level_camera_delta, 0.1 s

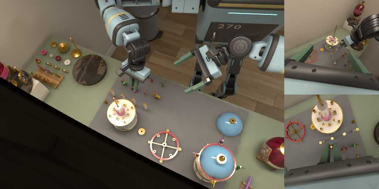R -119 866 432, -20 94 -28, -83 0 56, 11. L 81 709 386, -84 50 -22, -25 1 97, 110. Base. Camera 1051, -9 91 41, 100 9 0

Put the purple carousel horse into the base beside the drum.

R469480462500498499497 L500500500 B500500500
